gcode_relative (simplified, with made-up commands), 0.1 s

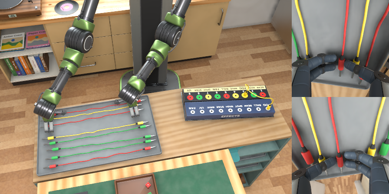R 574 -545 7, 10 -16 -98, 99 15 8, 18, tips 0 -18 129, 12 17 131, -12 17 131. L 505 -116 8, 6 13 -99, -99 -13 -8, 16, tips 0 16 128, 12 -17 131, -12 -17 131. Base. Camera 1332 -92 1269, -59 2 -81, 5 100 0

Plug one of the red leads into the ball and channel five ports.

T1 G91 G1 X0.0 Y0.0 Z0.0 A0.0 B0.0 C0.0 S17.8
T2 G91 G1 X0.0 Y0.0 Z0.0 A0.0 B0.0 C0.0 S17.9
